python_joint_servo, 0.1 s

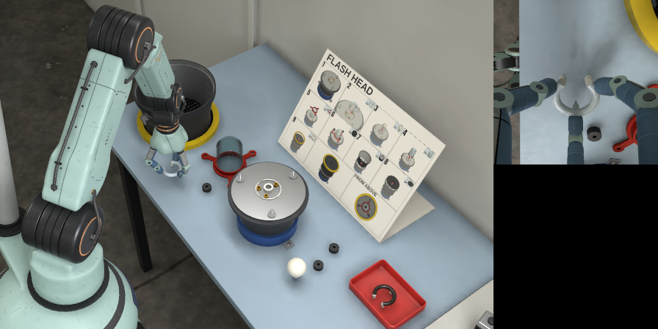R joints -34 33 118 -11 24 62, 331 247 46, -1 0 -100, 96 -29 -1, 46, tips 0 -31 146, 27 15 146, -26 15 146. Torso joints 271. Base. Camera -181 -851 1408, 37 55 -75, 83 -56 0
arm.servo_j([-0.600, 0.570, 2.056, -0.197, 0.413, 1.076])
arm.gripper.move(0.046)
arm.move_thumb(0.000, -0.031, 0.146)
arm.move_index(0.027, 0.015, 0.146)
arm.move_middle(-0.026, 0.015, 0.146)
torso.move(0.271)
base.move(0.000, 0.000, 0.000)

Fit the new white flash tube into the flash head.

arm.servo_j([-0.600, 0.471, 2.063, -0.164, 0.504, 1.004])
arm.gripper.move(0.031)
arm.move_thumb(0.000, -0.016, 0.141)
arm.move_index(0.007, 0.004, 0.137)
arm.move_middle(-0.006, 0.003, 0.137)
